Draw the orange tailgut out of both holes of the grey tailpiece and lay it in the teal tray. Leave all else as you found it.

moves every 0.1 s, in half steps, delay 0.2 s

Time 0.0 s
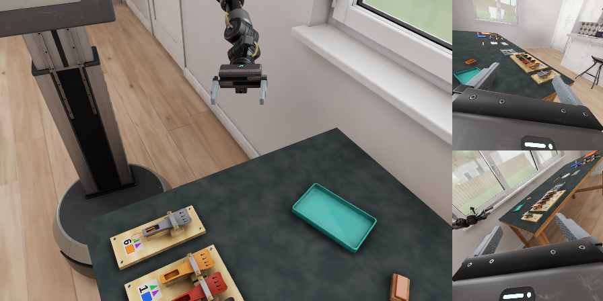C544 R362615362597507478477527406110e255607427 L509617420488507401401510513110e504591548

hold
L495502493503502499500
L487504482504506497491
L473510461509512496500
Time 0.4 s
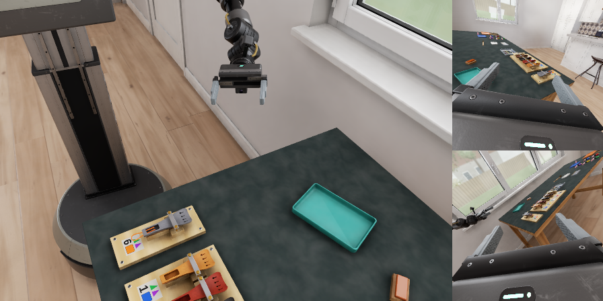C544 R362615362597507478477527406110e255607427 L509617420488507401401510513110e504591548

L459518441514518494491
L443522422520522492500
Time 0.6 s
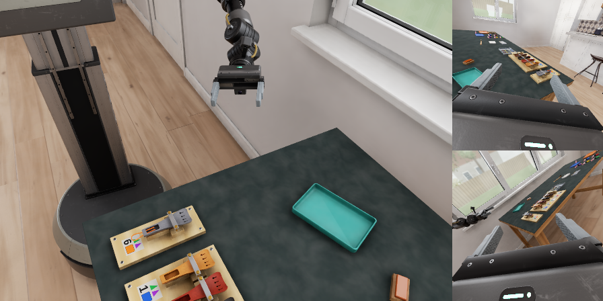C544 R362615362597507478477527406110e255607427 L508618418486509401402511515101e506591546

L436526414521526490492
L432528409523528489500
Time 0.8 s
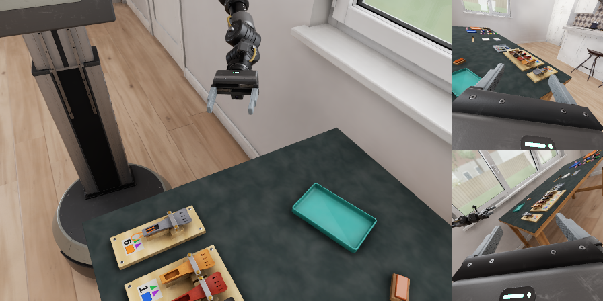C544 R362615362597507478477527406110e255607427 L503620411479514403403512522092e509591541

L432528409523530489492
L432528409525530490500
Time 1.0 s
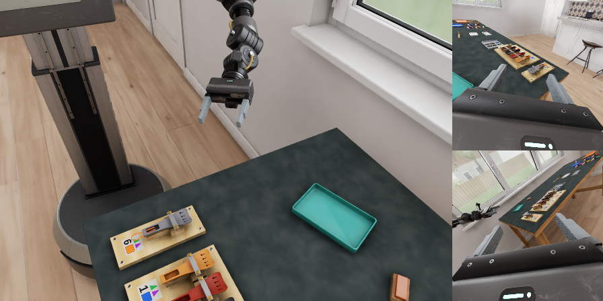C544 R362615362597507478477527406110e255607427 L497622402472522407406513531084e514593532

L432528409525530490492
L432528409524528488500
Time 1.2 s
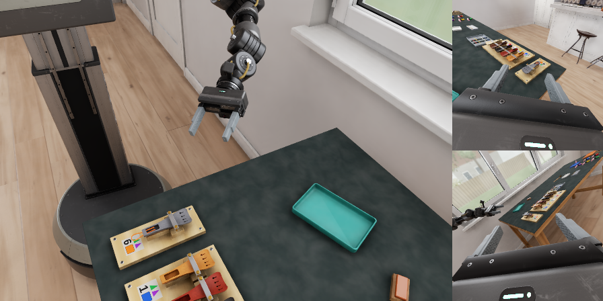C544 R362615362597507478477527406110e255607427 L492624396466528410409513539076e517596521

L432526409524528488492
L433526412523530489500
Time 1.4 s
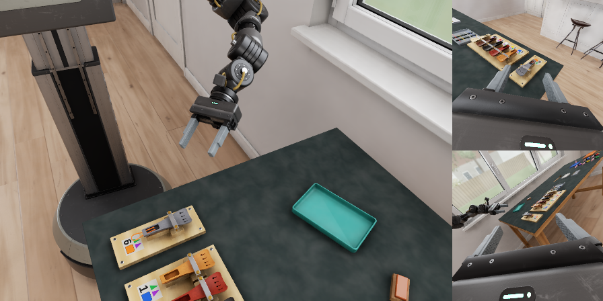C544 R362615362597507478477527406110e255607427 L483628385456538418415513551068e519599507

L433526412525530490492
L433530412525530490500
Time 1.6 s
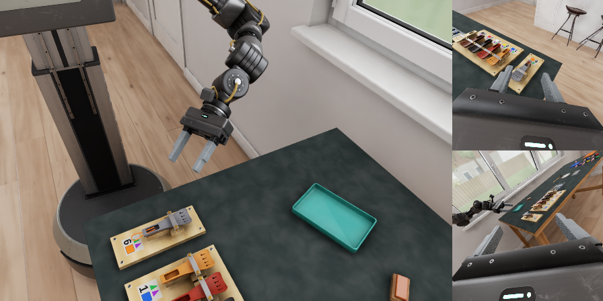C544 R362615362597507478477527406110e255607427 L477631376451546426421512560060e519602493

L434534414524528488493
L439542426522526489500
